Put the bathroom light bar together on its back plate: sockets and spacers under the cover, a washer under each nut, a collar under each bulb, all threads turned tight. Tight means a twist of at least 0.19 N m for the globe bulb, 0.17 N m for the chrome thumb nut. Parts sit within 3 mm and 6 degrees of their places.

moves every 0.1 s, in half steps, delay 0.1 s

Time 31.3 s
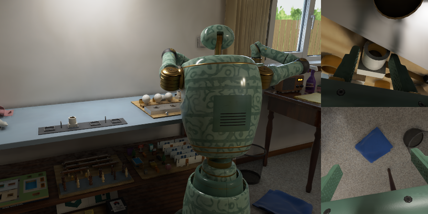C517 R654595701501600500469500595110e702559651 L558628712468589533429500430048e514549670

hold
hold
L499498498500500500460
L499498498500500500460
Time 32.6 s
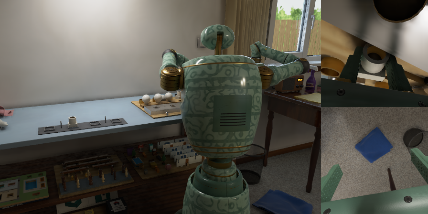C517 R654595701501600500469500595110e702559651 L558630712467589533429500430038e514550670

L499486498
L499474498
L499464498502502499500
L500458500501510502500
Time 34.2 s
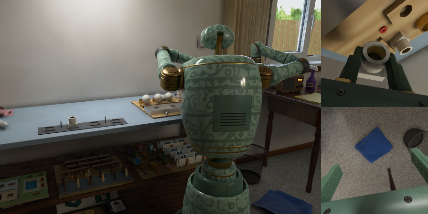C517 R654595701501600500469500595110e702559651 L559611715477580555419453535038e504546668

L507484510501558535500
L509486514501558537500
L509490514500556540500
L509494514502554539500
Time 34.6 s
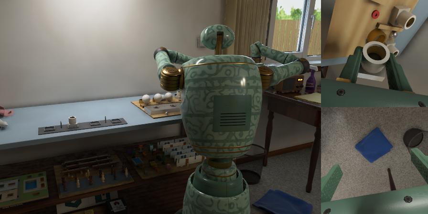C517 R654595701501600500469500595110e702559651 L560608717481576562450438561038e502548668

L509496516502554541500
L509500516503554543500
L509502514503552543500
L508506512505550544500
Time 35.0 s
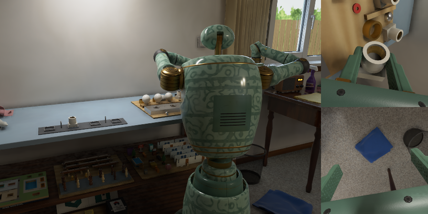C517 R654595701501600500469500595110e702559651 L562608721485570570499429571038e502550669

L507508510505550544500
L507510508506550546500
L504512507507548548500
L504512507507546550500
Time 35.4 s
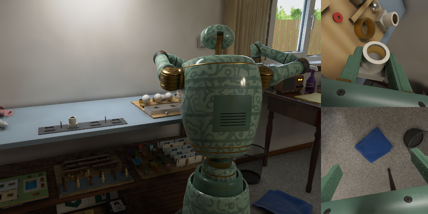C517 R654595701501600500469500595110e702559651 L564610724490562578553437557038e501553670

L504512505507546550500
L503512503509544550500
L503512503510542551500
L503512503510542553500
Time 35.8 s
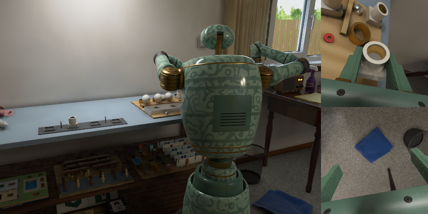C517 R654595701501600500469500595110e702559651 L565613725495555584587462530038e502554670

L503514501512540553500
L502520499510534545500
L502526499507526537500
L500530500505514522500
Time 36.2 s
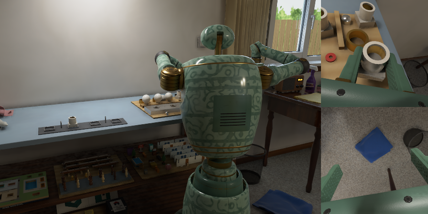C517 R654595701501600500469500595110e702559651 L566616726500548588600492505038e504553670

L500530500
L499522498
L499512498
L499504498
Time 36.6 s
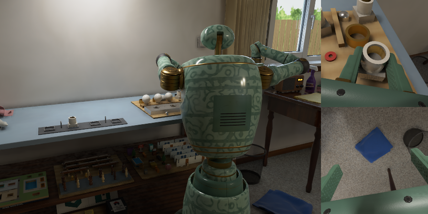C517 R654595701501600500469500595110e702559651 L566623726501546589600502498038e506557671

hold
hold
L500498500
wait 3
L499502498
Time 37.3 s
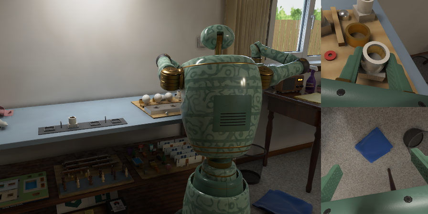C517 R654595701501600500469500595110e702559651 L566623726501546589600501499038e506557671

L499508498
L499510498
L499506498
L499502498
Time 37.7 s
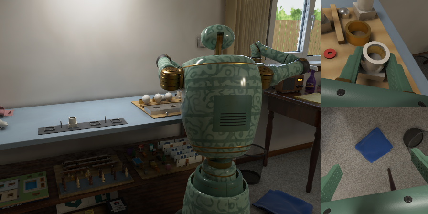C517 R654595701501600500469500595110e702559651 L566625726501546589600501498038e506558671

hold
hold
L500500500500500500519
hold
hold
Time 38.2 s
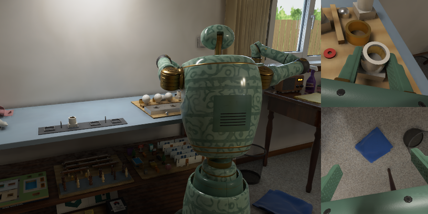C517 R654595701501600500469500595110e702559651 L566625726501546589600502498054e506559671

hold
L499500498494500500500
L499498498483500499500
L499498498469500501500
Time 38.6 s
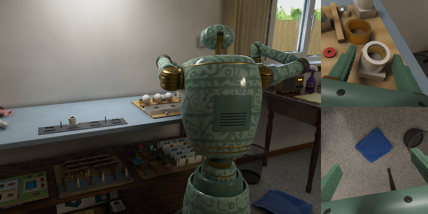C517 R654595701501600500469500595110e702559651 L566626726501549587600501498057e506558671

L501498496452500500500
L501496496441500499500
L501494496437500501500
L503494495437500501500
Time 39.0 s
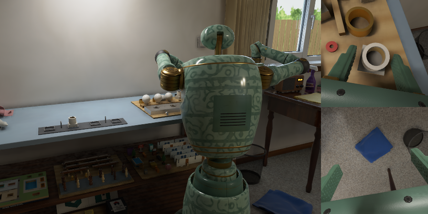C517 R654595701501600500469500595110e702559651 L565626726500573568600501499057e504551670

L502492493435502499500
L502494493437502499500
L502496493441502499500
L502498493449502499500
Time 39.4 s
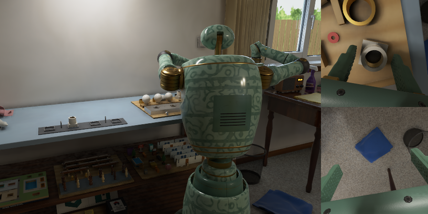C517 R654595701501600500469500595110e702559651 L565624725500597523600501498057e508553670

L502496493464500499500
L501496496481500500500
L499498498492500500500
hold
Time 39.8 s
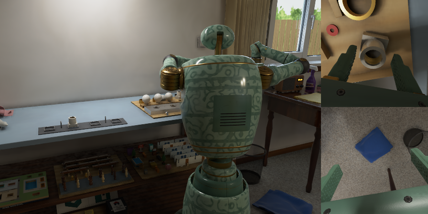C517 R654595701501600500469500595110e702559651 L566624724500600501600500497057e516558672

hold
hold
L496508499502500499500
L494518500
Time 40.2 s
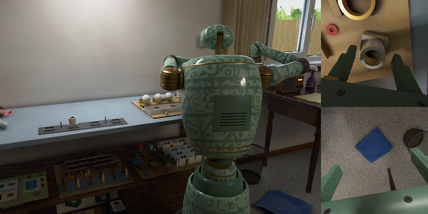C517 R654595701501600500469500595110e702559651 L566624724500600500600500497057e517559672

L494516502
L498508501
hold
hold
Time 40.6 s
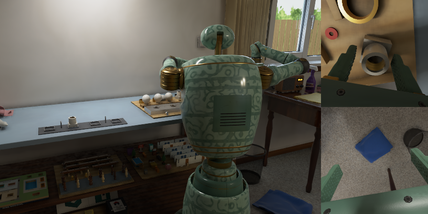C517 R654595701501600500469500595110e702559651 L565627725500600500600500497057e516561672

L500498500503500501460
L500498500503500501460
L499498498500500500460
L499500498500498500490
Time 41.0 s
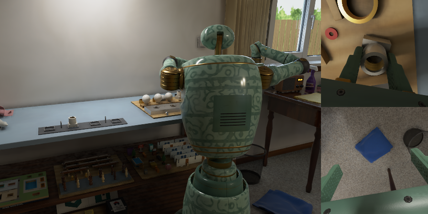C517 R654595701501600500469500595110e702559651 L565627725500600501600500497038e516561672

L500498500500498500490
L500498500500500500490
hold
hold
hold
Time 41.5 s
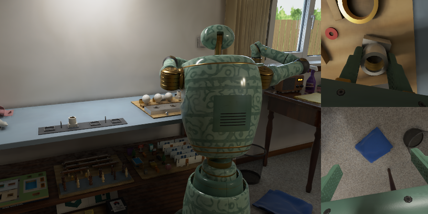C517 R654595701501600500469500595110e702559651 L565627725500600501600500498037e516561672

hold
L499484498
L497462497e494472495
L487432492500496500500e485450492
L472408484500490500500
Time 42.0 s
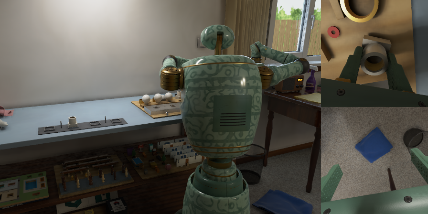C517 R654595701501600500469500595110e702560651 L565625725500600501600500498037e515558672

L443406472500480500500
L418418459498472501500
L401442451498468501500e400440460
L393462445497464499500e395452451
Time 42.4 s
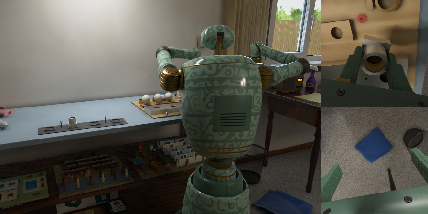C517 R654595701500600500469500595110e702560651 L554606719500600502599500511037e502544667

L387480441497462499500e392464444
L385490440498462501500e399472437
L387496439498462501500e403482432
L388498436498462501500e408490426
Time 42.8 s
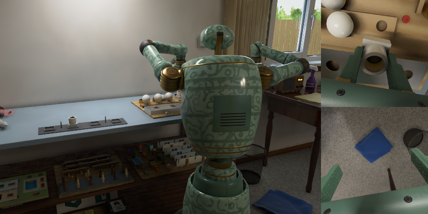C517 R654595701500600500469500595110e702560651 L530600707500600502593499537037e480536655

L389498434498462501500e412498420
L389500432498462501500e419502414
L392498429498462501500e417520409
L393500426498462501500e421540409
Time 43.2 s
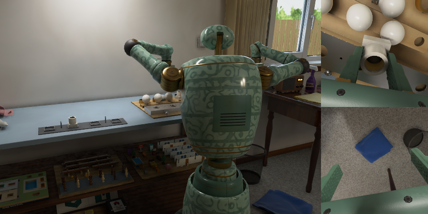C517 R654595701500600500469500595110e702560651 L507600694500600501579499562037e460535638

L395500426498462501500e425552402
L396500423498462501500e434568401
L400498420498462501500e446574400
L401500418499462503500e460572399
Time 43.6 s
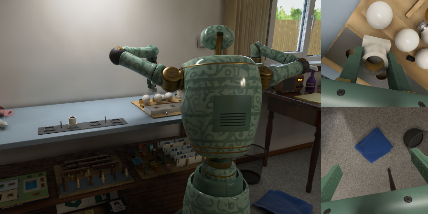C517 R654595701500600500469500595110e702560651 L487600680501600501561498579037e444546617

L404500415499464503500e470578398
L406500412498464501500
L407500410498462501500
L411500408498462501500e503572409
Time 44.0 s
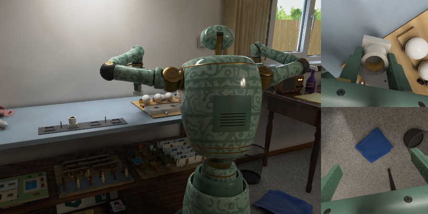C517 R654595701500600500469500595110e702560651 L464600660500600502534498594037e437563594

L413502408496462501500
L413502403496462501500
L415502401498462501500
L417500400498462501500
